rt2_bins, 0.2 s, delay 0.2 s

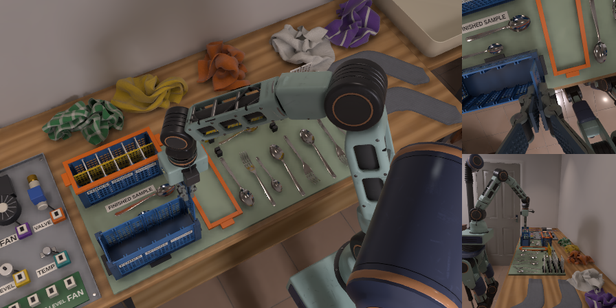R 399 271 1058, 0 0 -100, -1 -100 0, 2. Base. Camera -107 456 2134, 44 -27 -86, -49 -87 2

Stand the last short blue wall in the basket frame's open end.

0 130 128 123 128 128 128 255 128 128 128
